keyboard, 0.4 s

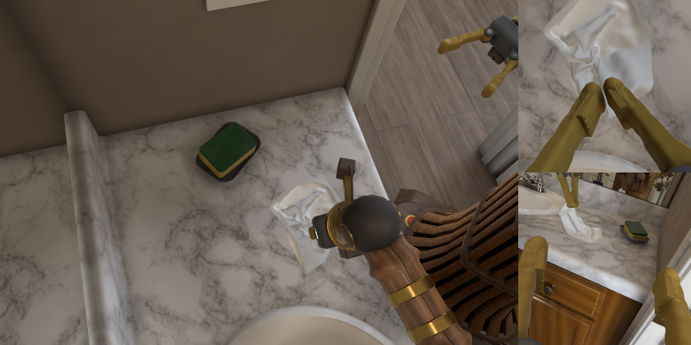R 396 701 538, -83 8 -55, -55 1 84, 100. L 134 756 253, -9 95 30, 96 0 28, 2. Camera 841, 3 91 42, 100 -3 0

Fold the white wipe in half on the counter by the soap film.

L> a15 r4 w32 k15 q1 l5 z3
